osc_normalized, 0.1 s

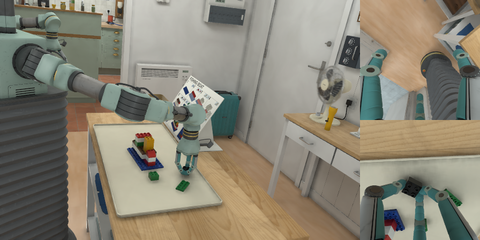R 419 -599 25, 0 0 -100, -88 -48 0, 18, tips 0 -40 146, 5 2 146, -5 1 147. L 416 407 230, 0 0 -100, 71 -71 0, 142, tips 0 82 147, 71 -41 147, -71 -41 147. Base. Camera -472 -1247 648, 73 58 -35, 65 -75 12

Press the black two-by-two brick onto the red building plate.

[-0.001, 0.003, 0.064, 0.000, 0.000, 0.000, 0.53, 0.000, 0.000, 0.000, 0.000, 0.000, 0.000, 0.000, 0.000, 0.000, 0.000, 0.000, 0.000, 0.000, 0.000, 0.000, -1.00, 0.000, 0.000, 0.000, 0.000, 0.000, 0.000, 0.000, 0.000, 0.000, 0.000, 0.000, 0.000]
